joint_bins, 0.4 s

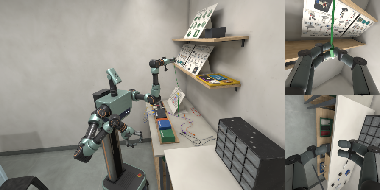R joints 32 59 127 82 -99 0, 481 -296 1147, 47 33 -82, 60 57 57, 21, tips 0 -20 130, 12 19 131, -12 18 130. L joints 91 -15 90 -85 -91 -82, 491 366 1597, 35 94 -1, -93 34 -15, 3, tips 0 10 145, 12 -10 146, -12 -10 147. Torso joints 701. Base. Camera 956 -963 1800, -49 79 -35, 86 50 -8

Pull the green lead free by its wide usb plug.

127 131 122 125 127 133 43 128 128 128 128 128 128 128 128 128 140 126 118 162 127 125 0 128 128 128 128 128 128 128 128 128 128 128 128 128
